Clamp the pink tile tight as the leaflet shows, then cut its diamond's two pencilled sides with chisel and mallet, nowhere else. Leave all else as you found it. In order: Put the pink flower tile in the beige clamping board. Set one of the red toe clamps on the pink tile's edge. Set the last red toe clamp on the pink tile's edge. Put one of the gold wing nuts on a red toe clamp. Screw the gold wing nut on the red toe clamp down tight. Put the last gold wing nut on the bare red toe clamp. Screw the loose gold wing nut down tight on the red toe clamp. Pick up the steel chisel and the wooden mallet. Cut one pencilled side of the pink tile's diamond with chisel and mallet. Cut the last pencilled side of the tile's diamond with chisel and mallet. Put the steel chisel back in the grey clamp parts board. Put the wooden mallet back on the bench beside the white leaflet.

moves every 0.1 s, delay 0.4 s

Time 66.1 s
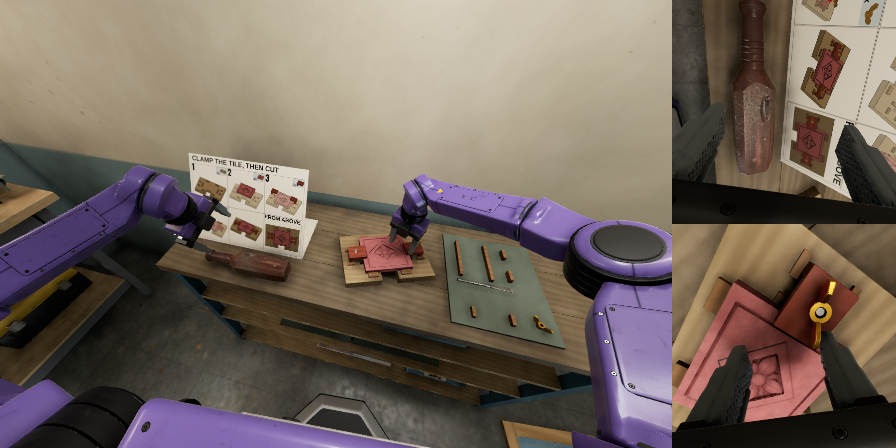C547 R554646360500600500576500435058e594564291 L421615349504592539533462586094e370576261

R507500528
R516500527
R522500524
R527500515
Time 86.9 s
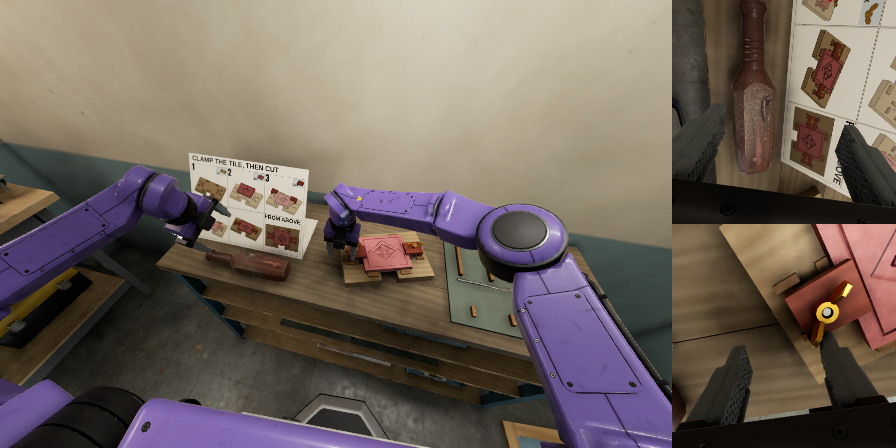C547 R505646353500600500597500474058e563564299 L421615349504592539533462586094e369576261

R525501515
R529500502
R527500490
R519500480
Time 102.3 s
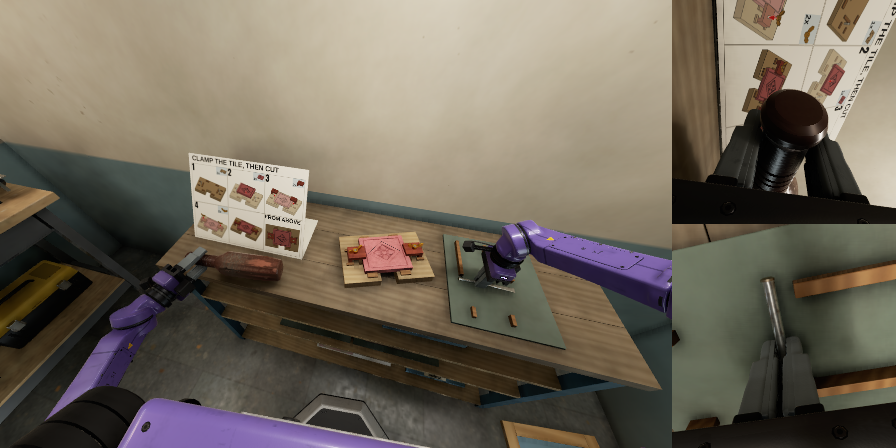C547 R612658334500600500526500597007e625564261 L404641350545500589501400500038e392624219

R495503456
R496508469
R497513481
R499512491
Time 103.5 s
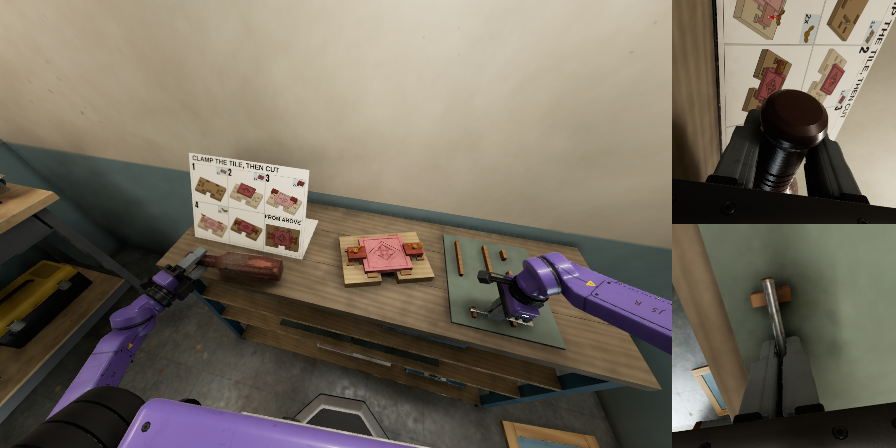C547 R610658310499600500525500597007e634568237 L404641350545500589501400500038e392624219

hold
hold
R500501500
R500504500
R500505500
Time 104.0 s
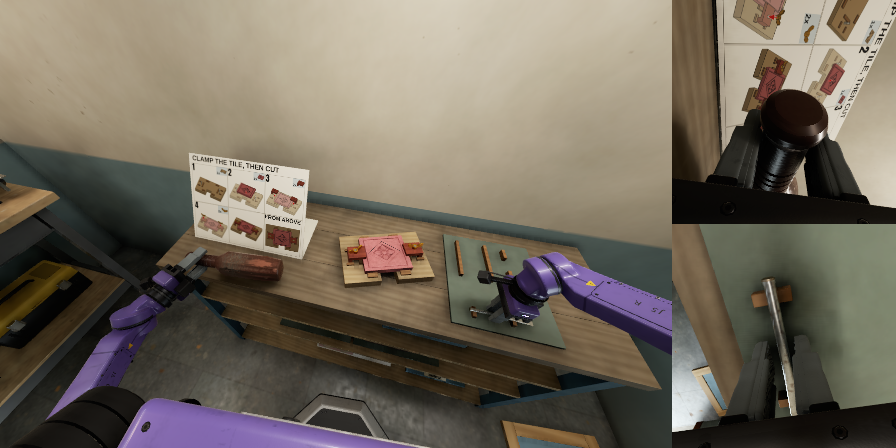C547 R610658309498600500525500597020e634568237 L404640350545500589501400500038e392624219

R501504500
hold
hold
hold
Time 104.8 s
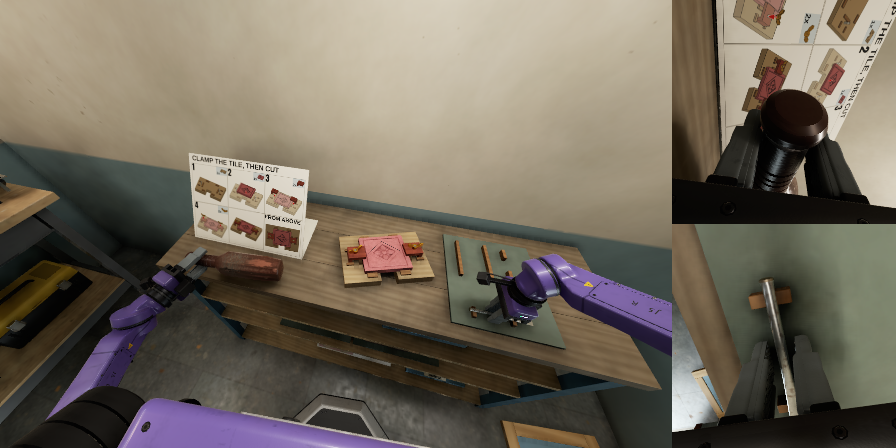C547 R610660310498600500525500597020e634568237 L404640350545500589501400500038e392624219

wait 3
R500487500 L500484500
R499473500 L499469501
R493455503502503501500 L497450504
R484446506504507502500 L494440507500501497500
R471448511507511504500 L491434512500502497500e470466510
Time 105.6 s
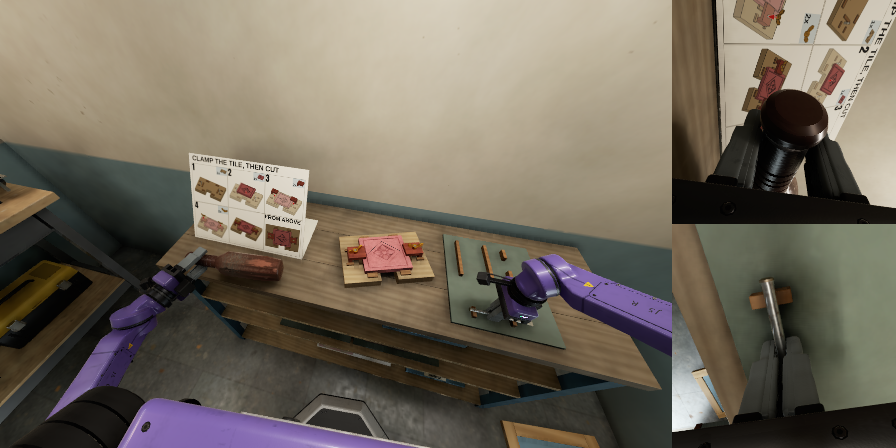C547 R610660309498600500525500597007e634568237 L404640350545500589501400500038e392624219

R461456516509515506500 L488433517e469464516
R454466519510518508500 L486434520500502498500e470463520
R452472520511519509500 L485433521500503498500e474466523
R451476521512519509500 L486433521e477467525
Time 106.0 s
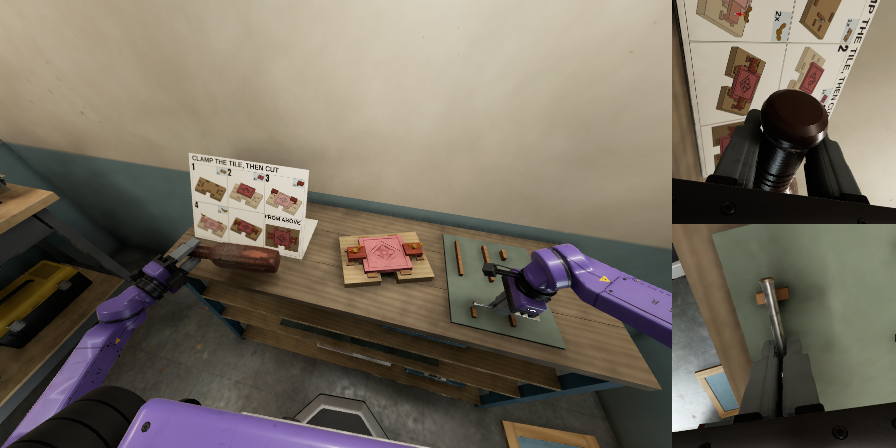C547 R608648310497600502528499596007e634568233 L403628351545500589500400500038e387619219

R451478520512520509500 L487432522e480468526
R450479521513520509500 L491432522e483468526
R450480521513520509500 L496432523500499498500
R451483521513520509500 L502432524500498498500
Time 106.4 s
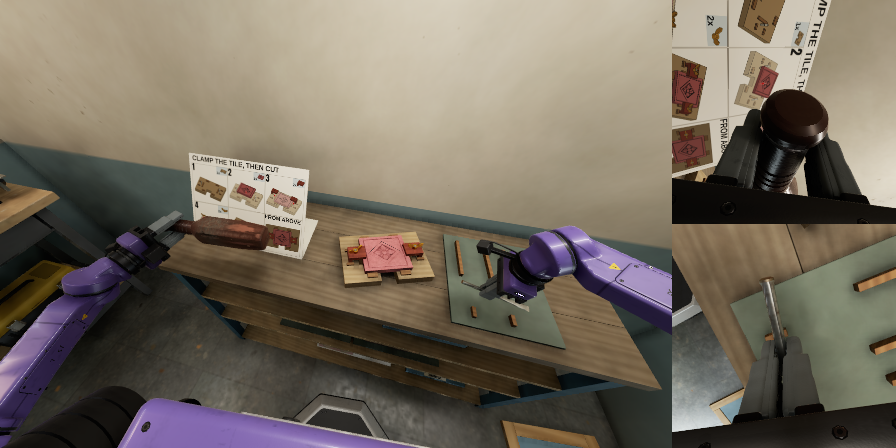C547 R594635316492599514545491589007e634566234 L398607357547500588500400501038e378607224

R452484521513519509500 L509433524500496498500
R452486521512519509500 L515435524500494498500
R452487521512519509500 L521437523500492498500
R452489520512519509500 L528440523500491498500
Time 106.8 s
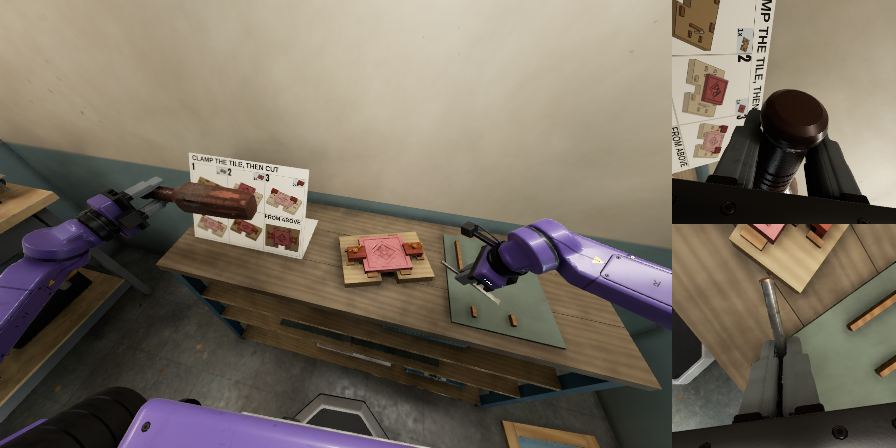C547 R579628323488595529565485575007e632561239 L395586364548500588500400501038e372596233

R453491519512519509500 L533443522500491498500
R455492519512518508500 L536447520501491497500
R457493518512517508500 L538451518501490497500
R457494518511517508500 L538453518502489497500
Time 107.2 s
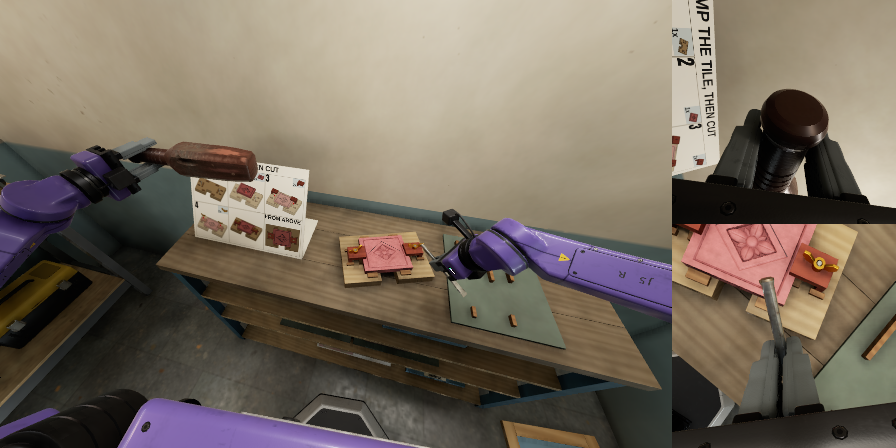C547 R563624330488589544581483556007e628555249 L398565372542501591500400501038e368584241

R456494518512518508500 L538452518502488497500
R454494519512519508500 L535454517502489497500
R453495519513519508500 L530460514502490497500
R453495519513519508500 L521471509501493497500
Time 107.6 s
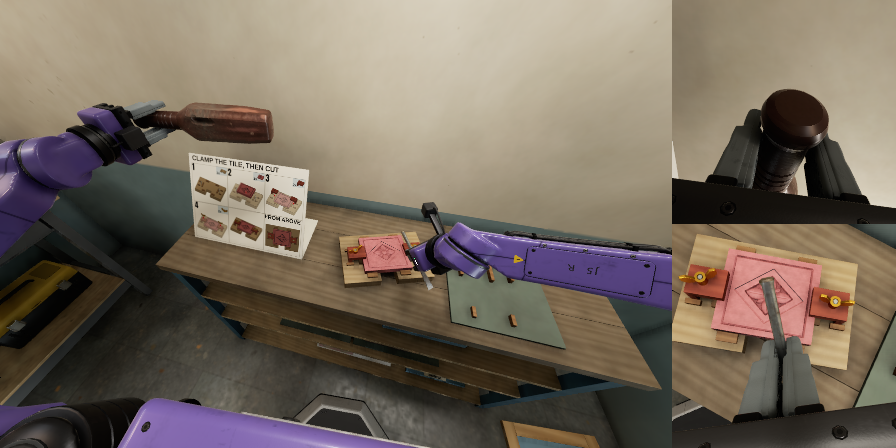C547 R549621336492582557592484536007e620550262 L409549380533502595501400502038e368575252

R453495519513519509500
R456496516512518508500 L504491500
R462497513510515507500
R472497509507511505500
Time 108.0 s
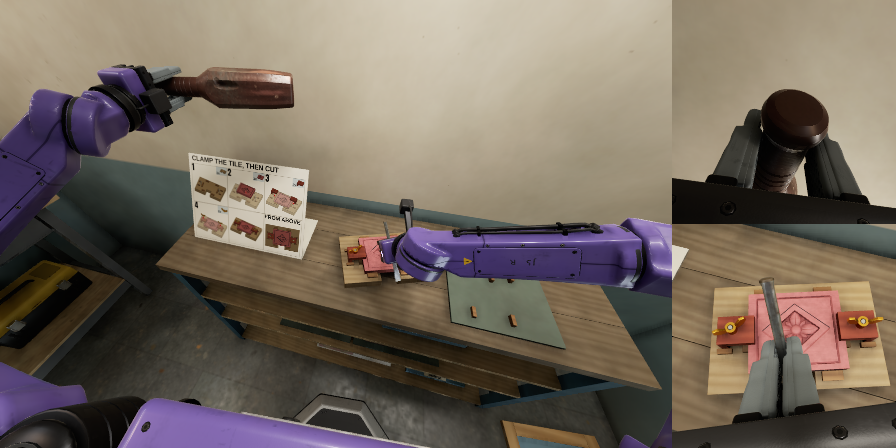C547 R536620342497575567598488517007e607547276 L420537385522502598500400502038e371572266

L500497499502500498500
hold
R500499500501501501500
hold
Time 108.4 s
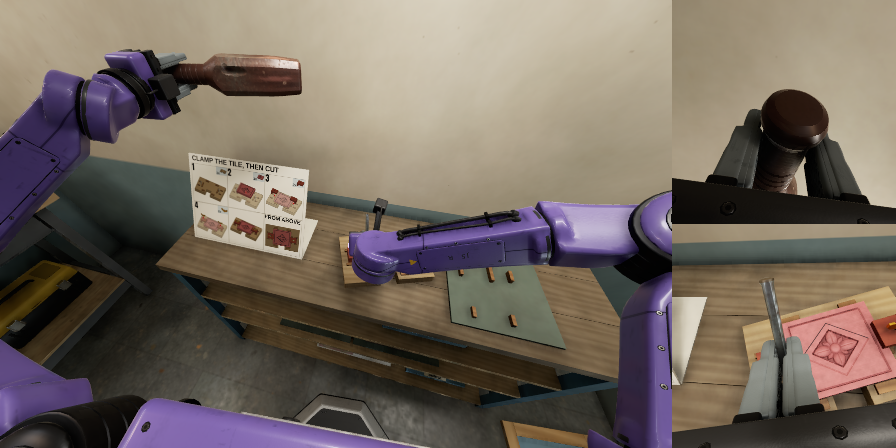C547 R521618349507564576600497493007e590547287 L424532387517501598500400501038e373570271

L500498498
R500500500500499500500 L501499498
R506500505500494500500 L511502497
R513500510500489500500 L525505495
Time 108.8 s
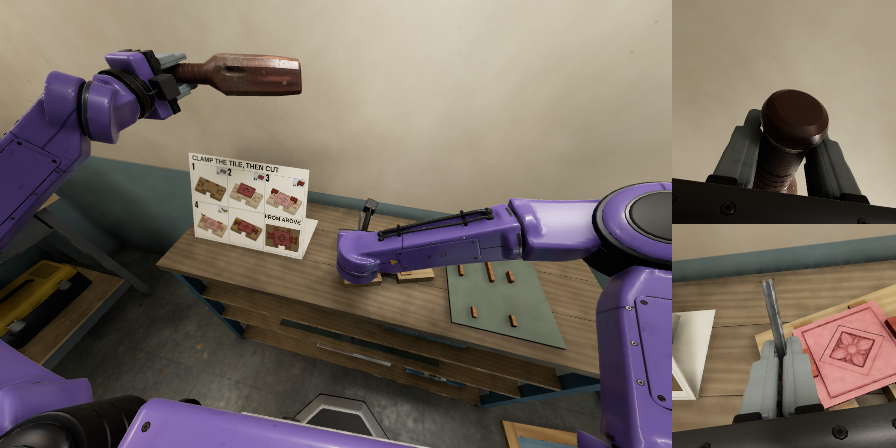C547 R517618350510562578599500488007e585548289 L424532387517500598500400500038e373570271

R521500516501483500500 L542510492501502498500e504502511
R525500520503479501500 L555513489500503498500e507503517
R526500521504477502500 L562516487500504498500
R524499521506476502500 L565516486500504497500
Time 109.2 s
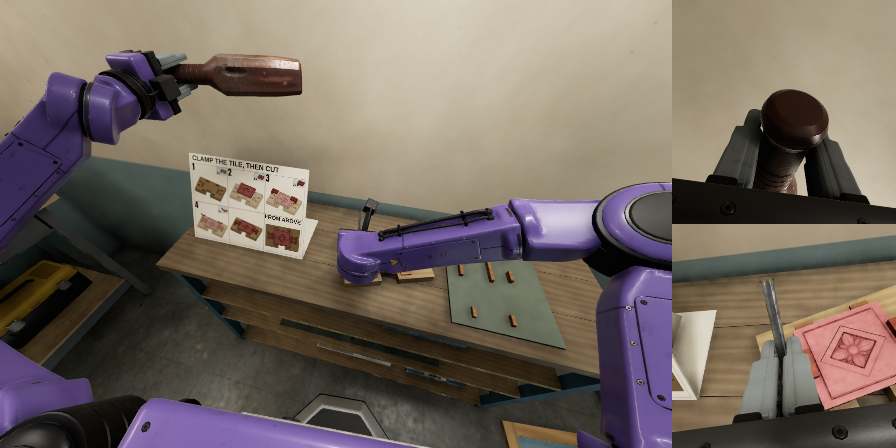C547 R517618351509562578599500489007e586548289 L425532387517500599500400500038e374570271

R522499519508476503500 L565516486501504496500
R520498518510477504500 L565515485501504496500
R518498515512479506500 L565515485501504496500
R516498513514480508500 L566513484501504495500
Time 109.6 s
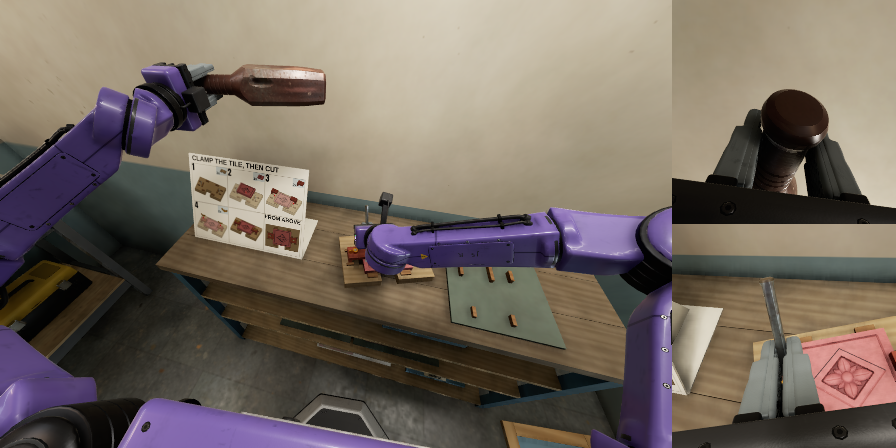C547 R523618357492560579600501510007e600553284 L439536384519500598500400500038e375571275

R513499511515482509500 L566512484501504494500
R510499509516483510500 L566510483501504493500
R507498507517485510500 L565507482501504491500
R506498505518486511500 L562504481501504490500
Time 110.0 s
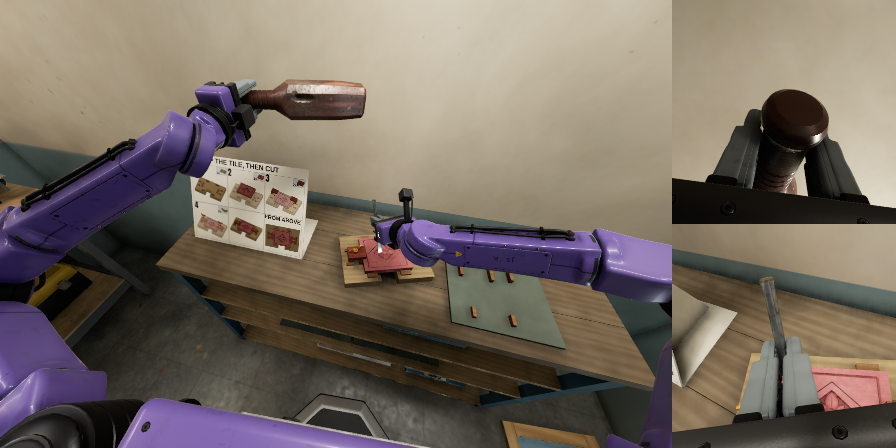C547 R530618363469552580594502535007e613560276 L460542380522500598498400500038e381570285

R506498504518486511500 L554500482501503489500
R507499504518487511500 L543498484501503490500
R508502504517488510500 L527497488
R509507504516490510500
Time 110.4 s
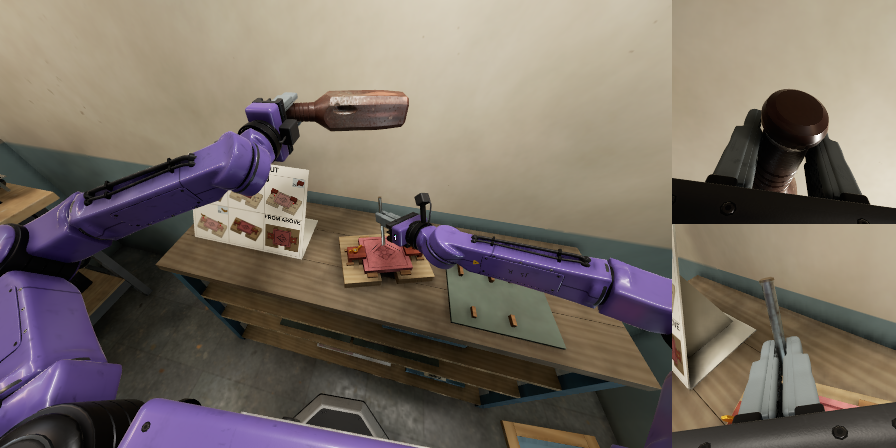C547 R533618367449534579585504553007e621574270 L481546375525498597493400500038e390569296

R509516503512493508500
R508523501
R505520500 L499498499500499497500
L500498499
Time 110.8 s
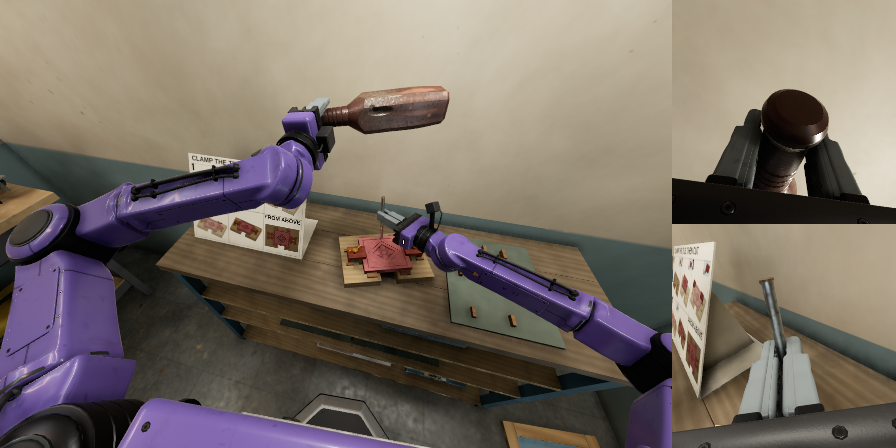C547 R534617368436515575576503565007e621598263 L496547371527495596485401499038e400568304

hold
L500498499501500497500
hold
hold
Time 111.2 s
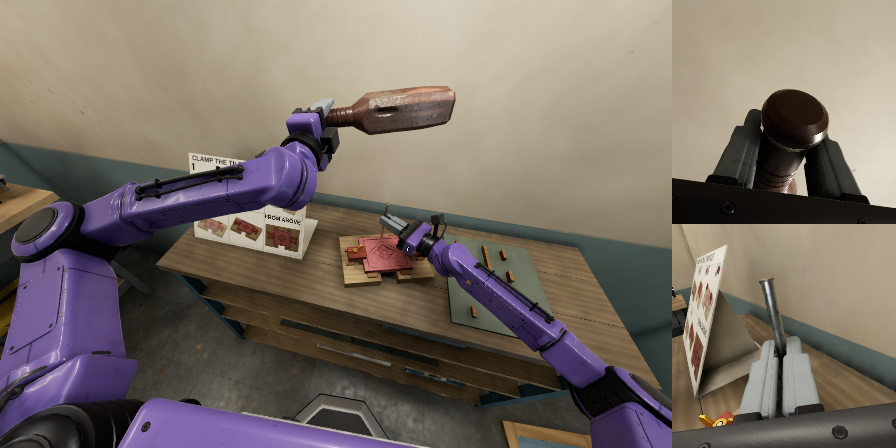C547 R537623369429500571571500571007e615616256 L498547370528495596484401499038e401568305

hold
hold
hold
R500498499 L499498498
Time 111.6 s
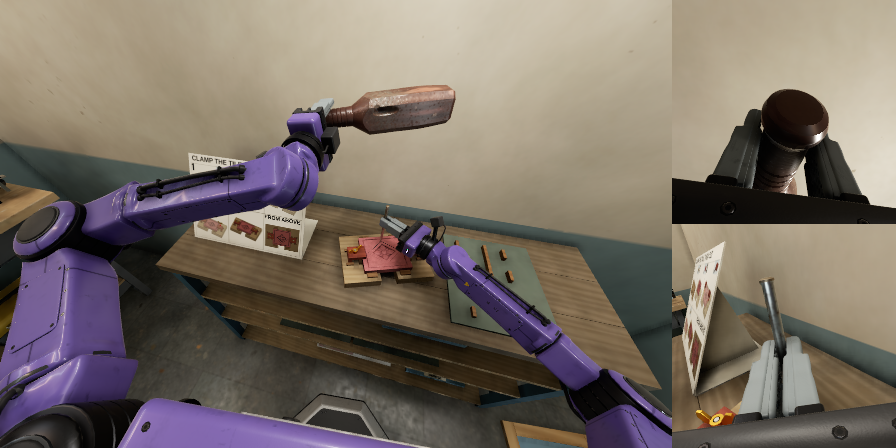C547 R537624369429500571571500571007e614617256 L498547370527494596483401499038e402567305

hold
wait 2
R500503499501500500500
R500506499501500501500
R500508499
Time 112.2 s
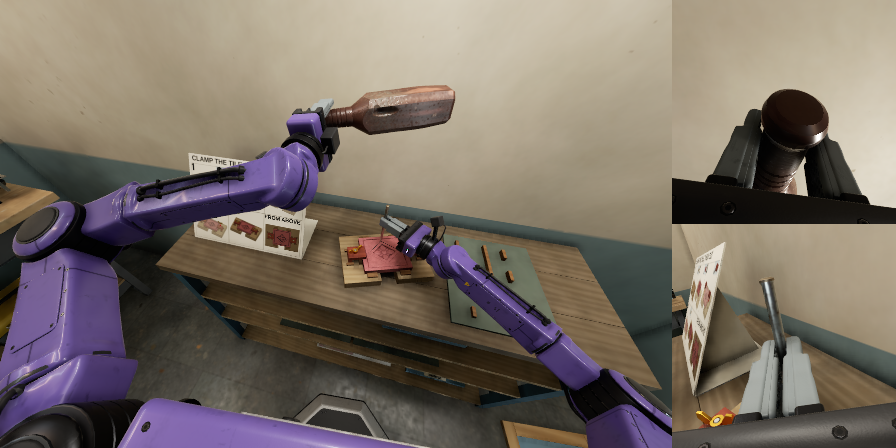C547 R537624369429500571571500571007e614617256 L498547370527494596483401499038e401568305

R499506499
R499504499
hold
hold
L499566500503498497500
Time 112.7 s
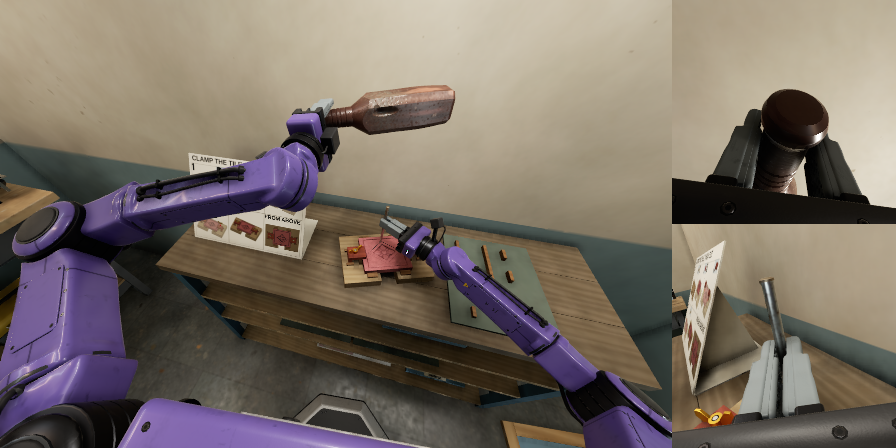C547 R537626369429499571571500571007e613619256 L498547370527494596483401499038e401568305

L497635501504497501500e495561498
L491698499502498523500e491573492
L486697495499500539500e494560490
L494583494500501517500e496524494
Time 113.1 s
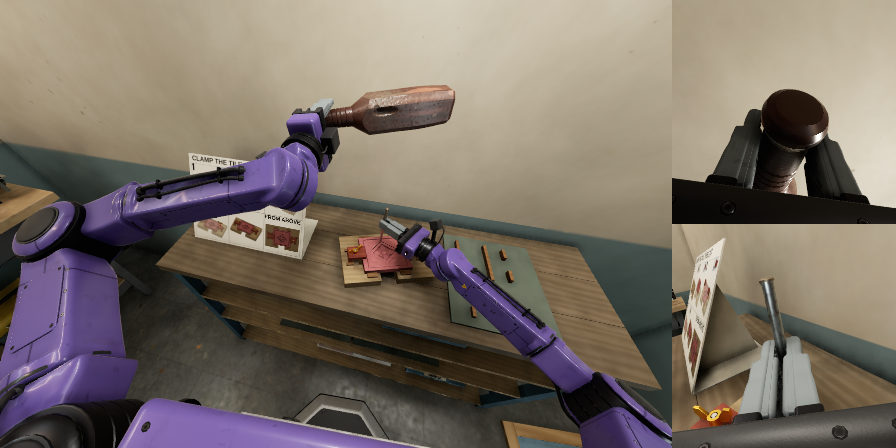C547 R536626369429499571571500571007e613620255 L498547370527494596483401499038e401568305

L506443495502501480500e502489503
L512343499501501472500e506450510
L510315499502500478500e508435509
Re500501500 L504415496e503473504
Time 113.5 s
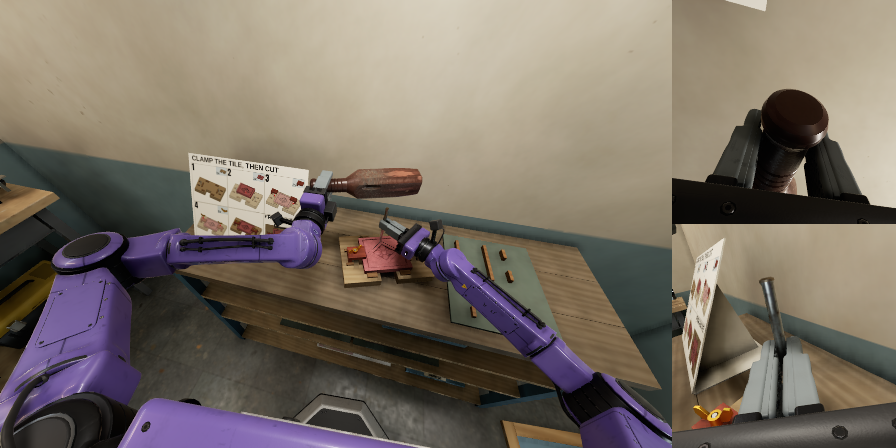C547 R536626369429499571571500571007e613620255 L495597371525497597503400496038e399586303

L499549495501500497500e498525498
L491659497498500520500e491556491
L484687499497501537500
L493582497499501516500
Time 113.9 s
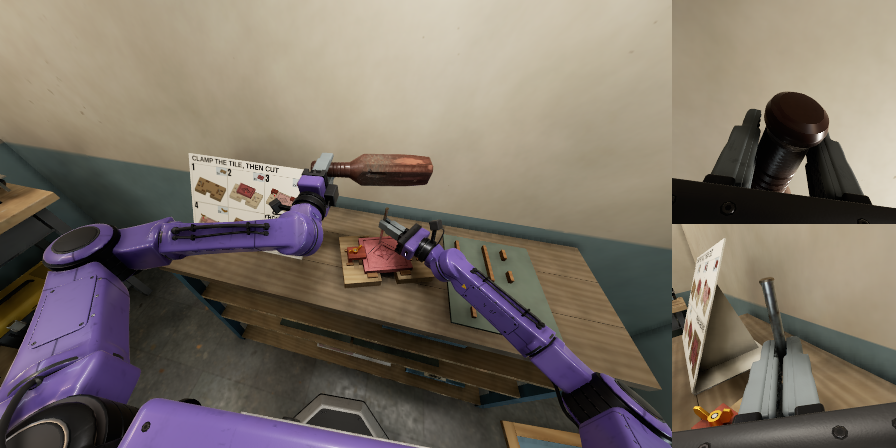C547 R536627369429498571571500571007e612620255 L497568371525491597487401495040e400577305

L506444496502501481500
L512344498501500472500e506451510
L511315499e508435509
L504417496e502473504
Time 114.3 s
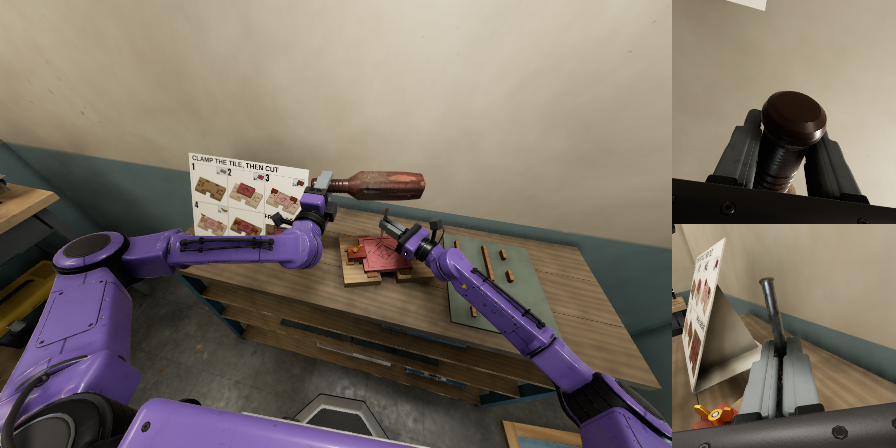C547 R536626369429499571571500571007e613620255 L496597370525496597502400496038e400586303

L498549495499501498500e498524497
L490660497497501521500e492553491
L485687499496501537500e493554489
L493582497499501516500e496523494
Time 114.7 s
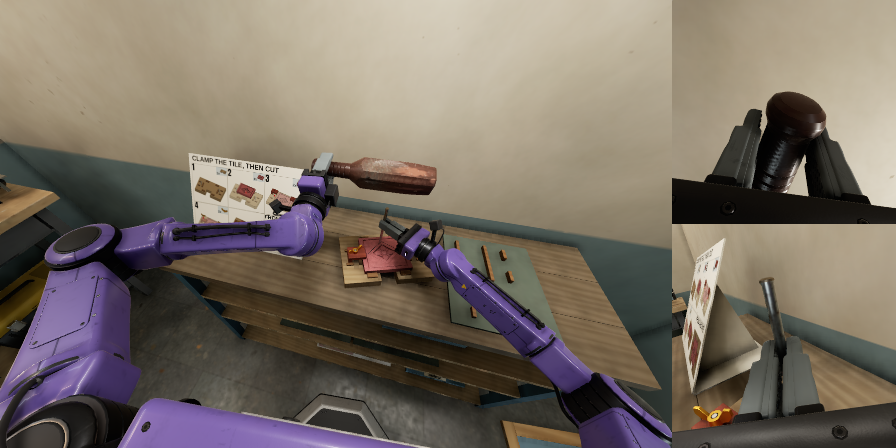C547 R536627369429498571571500571007e612620255 L497568371524490597486401494037e401577305

L506444496502500481500e503488504
R500497497 L512337498502500467500e506452510
R498495495 L509303497e510433509
R495494493 L500350491e503445502
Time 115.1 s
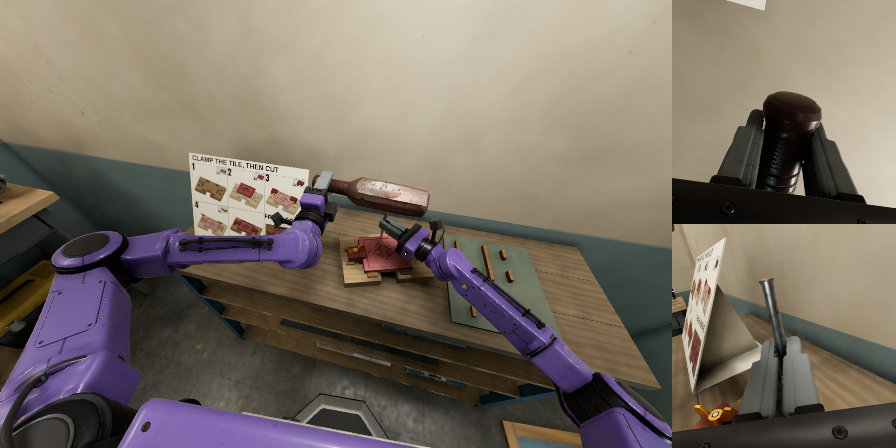C547 R536626369429499571571500571007e613620255 L496596370526496597502400495035e400586303

R493496492 L493415486500502494500
R493501494 L491467488
R495504496
R498505499
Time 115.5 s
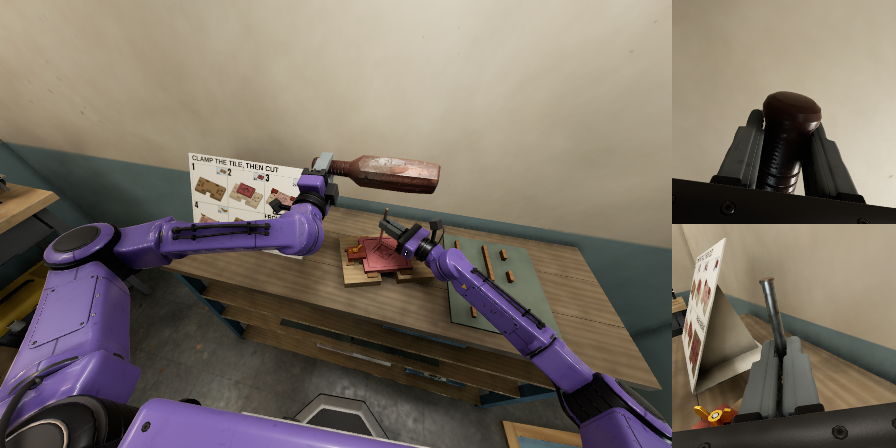C547 R536626369429499571571500571007e613620255 L497567371524490597486401493034e401577305

hold
hold
hold
hold
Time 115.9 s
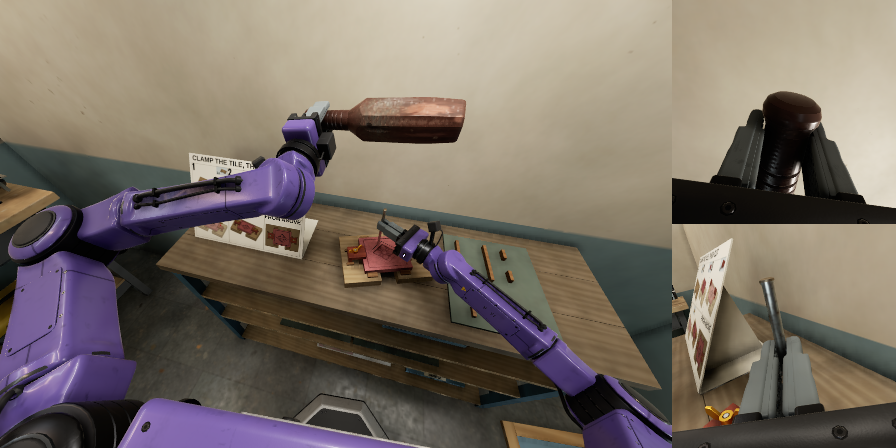C547 R534626367429499571571500571007e614620255 L495546367526489596483402494034e400569304

hold
hold
L500499499499500498500
L500499500
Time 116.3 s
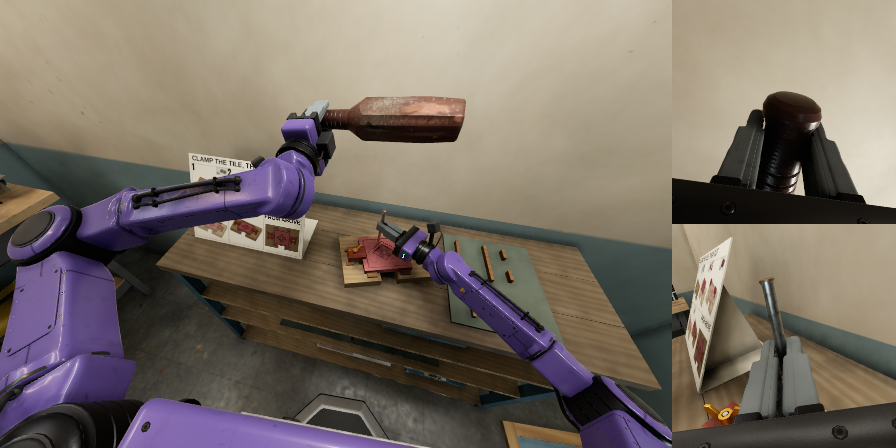C547 R534626367429498571571500571007e612621254 L495546367525489596483402493034e400569304

hold
L500499500499500497500
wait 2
L487499503499502499500
L473500507499505500500
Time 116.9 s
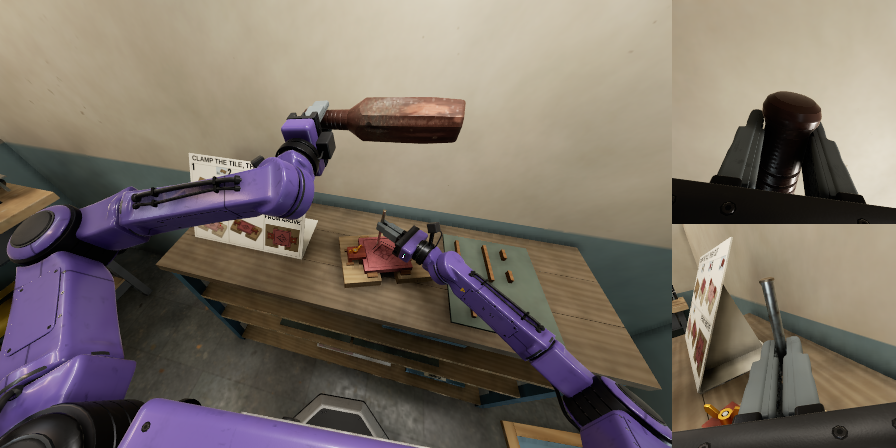C547 R534626367429498571571500571007e613621254 L495546368525490596483402494034e400569304

L455502512498509502500
L443503515498511502500
L436504517498512503500
L434505517498513504500
L433508515498512504500
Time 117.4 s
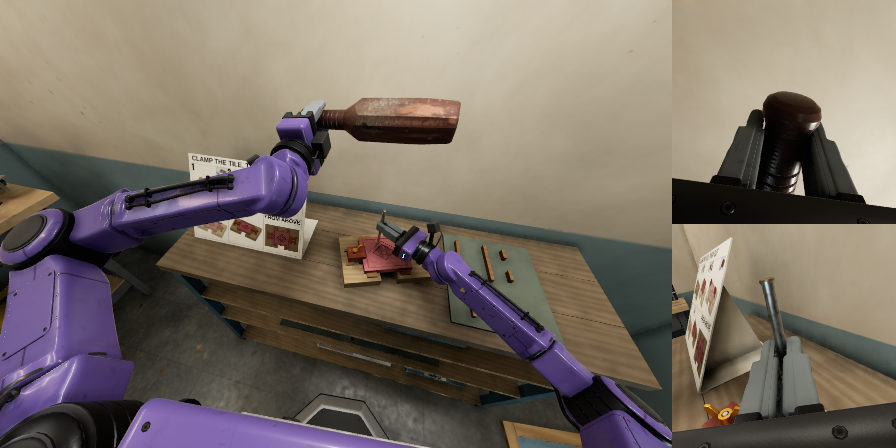C547 R534626367429498571571500571007e612621254 L494546368527490596484401494034e396570301

L432513512498510503500
L432520507498508502500
L434526503498505501500
L438534497498502501500
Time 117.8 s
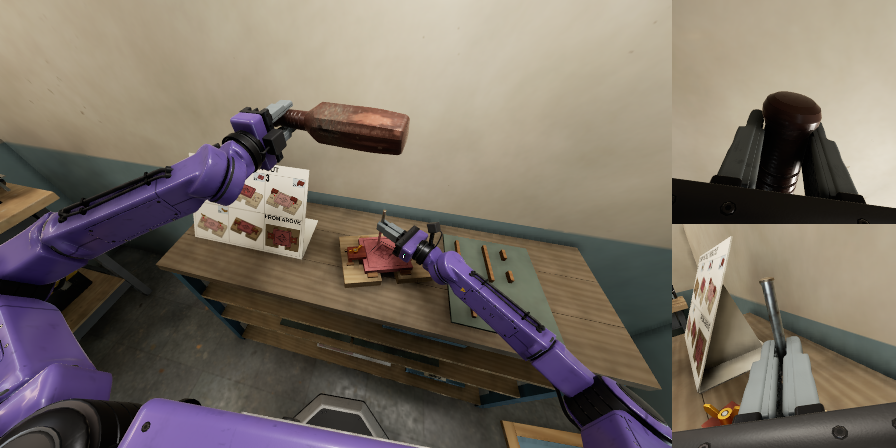C547 R534626367429499571571500571007e613620254 L474548374542494591491400497034e380573285

L442541493498499500500
L448548487498496500500
L452552483498493499500
L457556479498492499500
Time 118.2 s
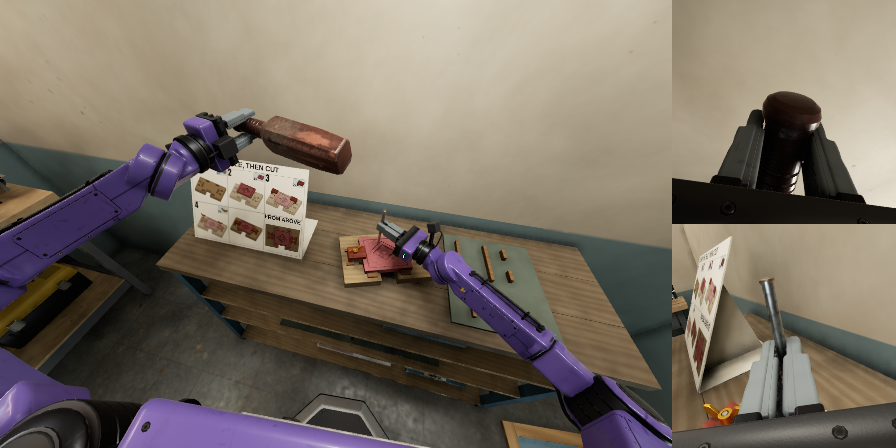C547 R534626367429499571571500571007e613620254 L453555377552498585497400499034e371574267

L462558477499491498500
L466560476498491497500
L468560475498491496500
L470559475498491496500
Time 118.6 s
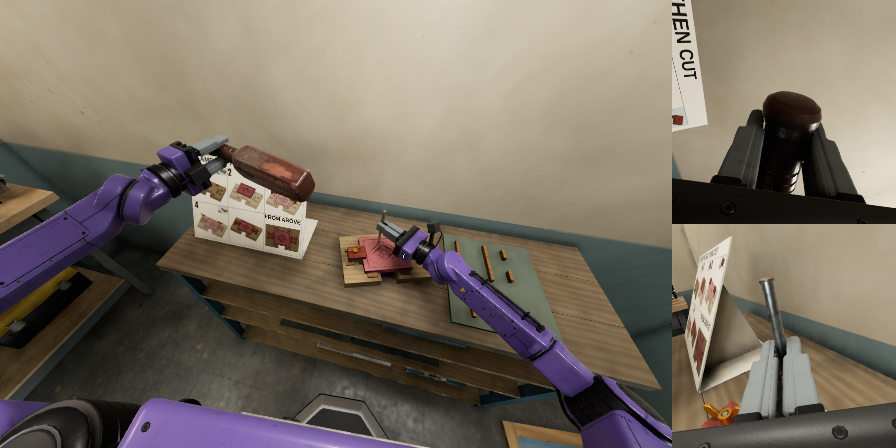C547 R534626367429499571571500571007e613620254 L435569373550500587500400500034e368576252

L468559475499491496500
L468559475499491497500
L467559476499491497500
L468560477499491497500
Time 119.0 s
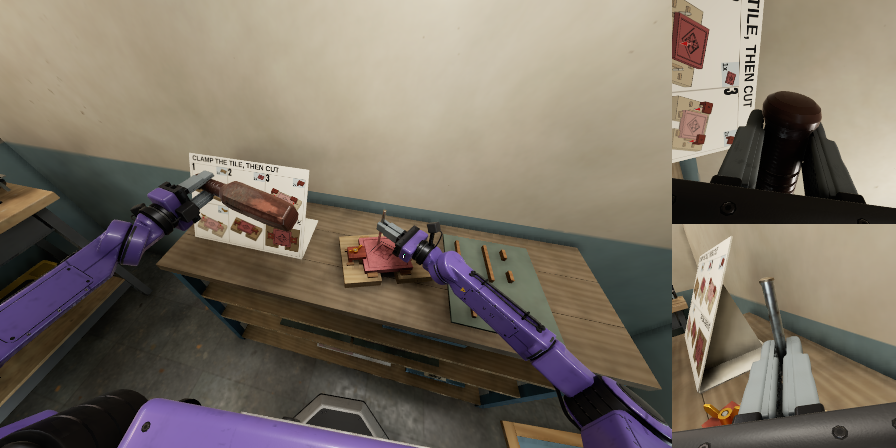C547 R534626367429499571571500571007e613620254 L422588366541500591501400500034e369590237

L470558478499491497500e528532470
L477553482499493497500e526529477
L483547486499494497500e522525485
L489541491
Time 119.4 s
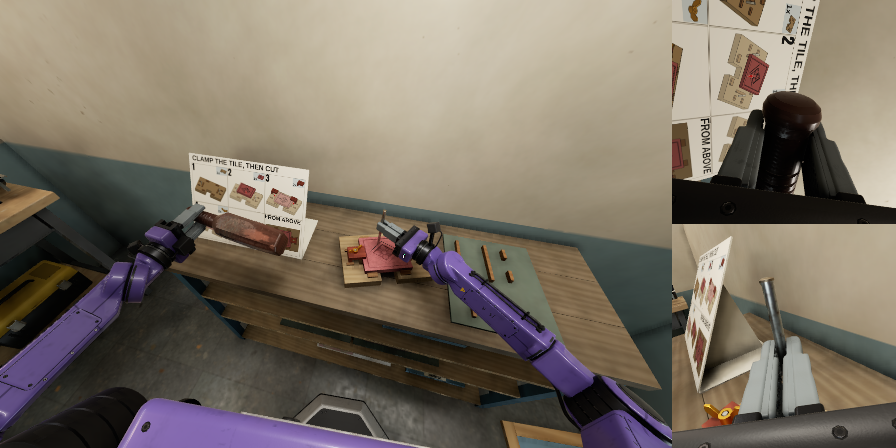C547 R534626367429499571571500571007e613621254 L412608358532500595501400500034e376602224

L493537494
L496535496499499497500
L498535498
L499535499
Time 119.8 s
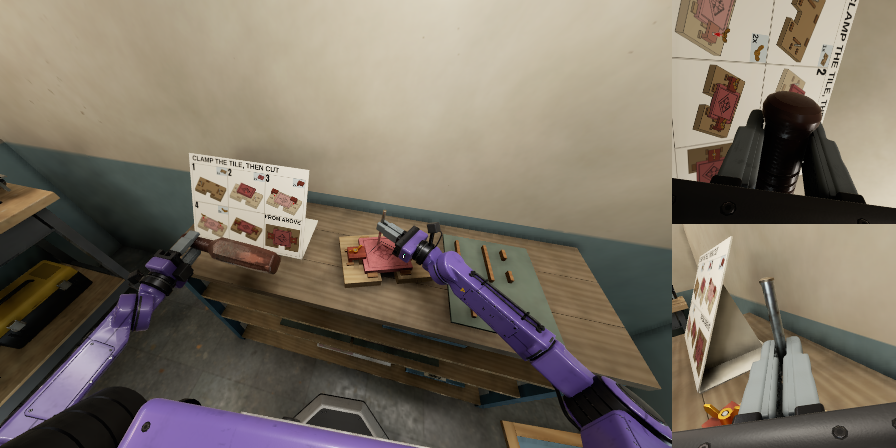C547 R534627367429499571571500571007e613621255 L403626352524500597501400500034e384612216

L500534500
L500532501494499498500
L501527502490500499500
L501517502490500500500
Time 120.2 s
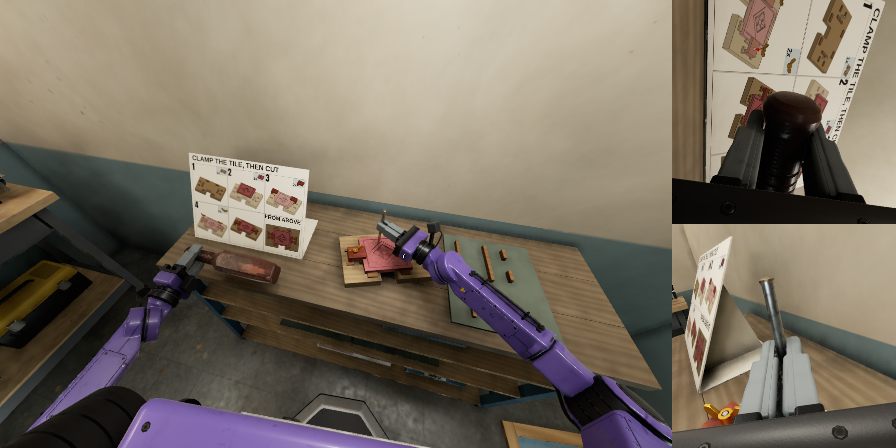C547 R534626367429499571571500571007e613620254 L401638350522500598501400500034e387617215

hold
L501502500
hold
hold
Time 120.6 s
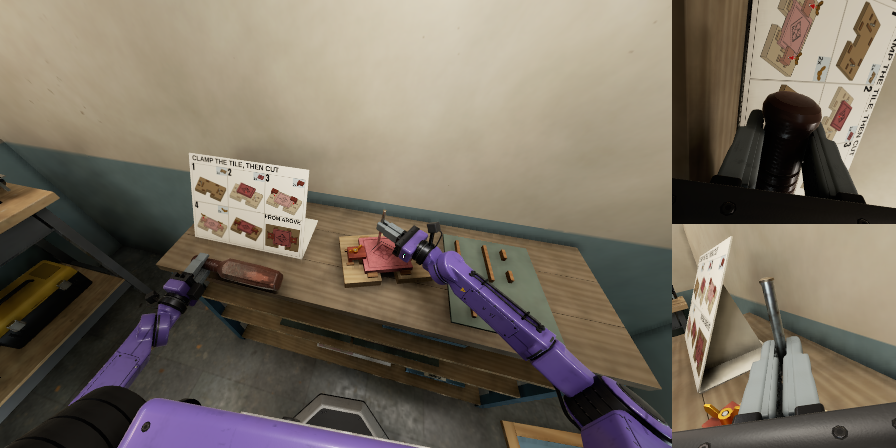C547 R534626367429499571571500571007e613620254 L401649351521505598501400504034e389620217

L501503502492500499500
L501507504485500501500
L502508506478500503500
L502507506476500503500
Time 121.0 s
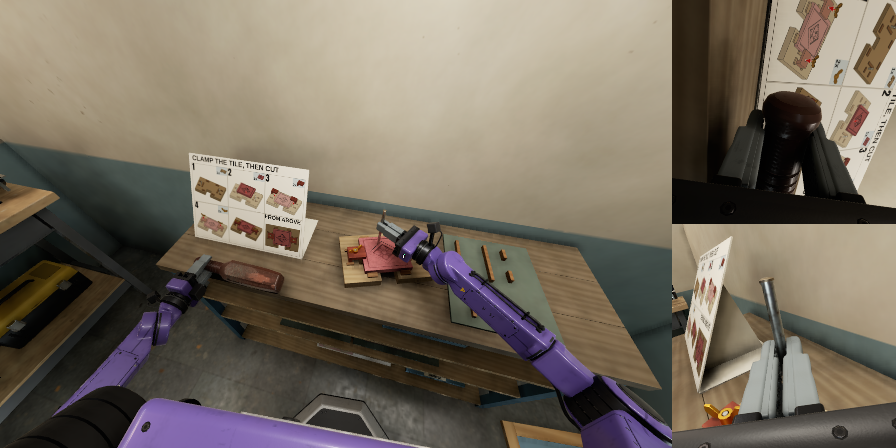C547 R534626367429499571571500571007e613621254 L401652351521510597503401510034e387618218

L503505505475500503500
L502504505475500503500
L502503505475500504500
L503503505475501505500
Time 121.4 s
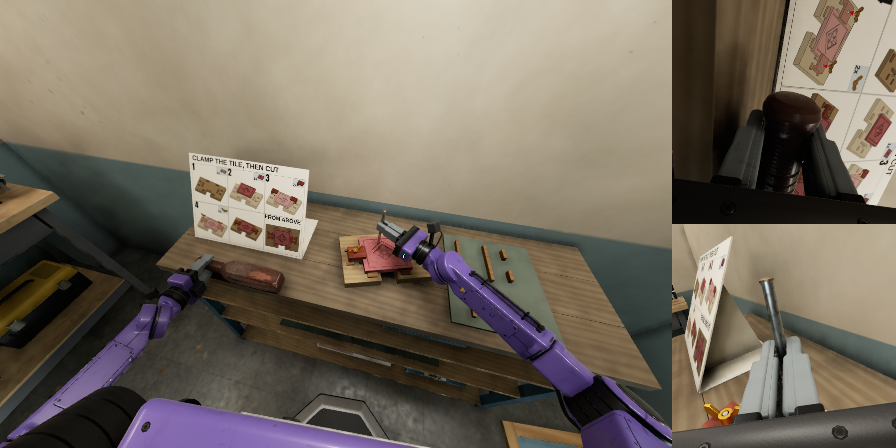C547 R534626367429499571571500571007e613621255 L401654352520526594507403525034e382613221

L504504506475501505500
L505505506475501505500
L505505506476501506500
L504503505476501506500
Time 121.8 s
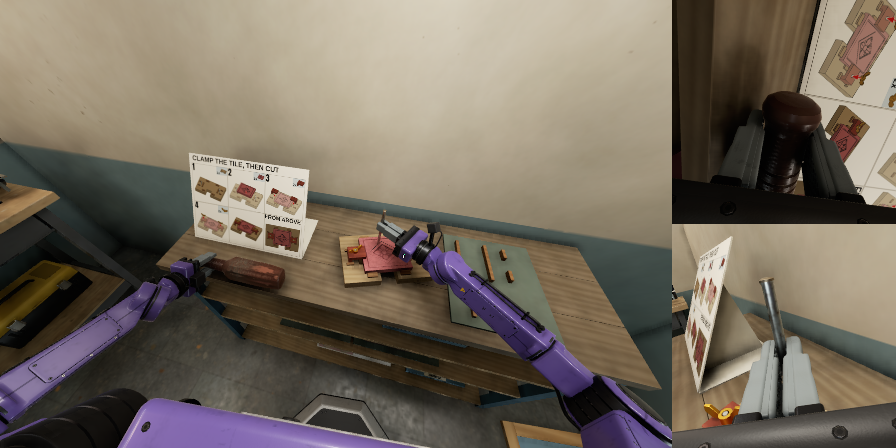C547 R534626367429499571571500571007e613621255 L401655354517552584512414550034e372596232

L503502504476501507500
L501502504475500507500
L500502504476500507500
L500502504476500507500
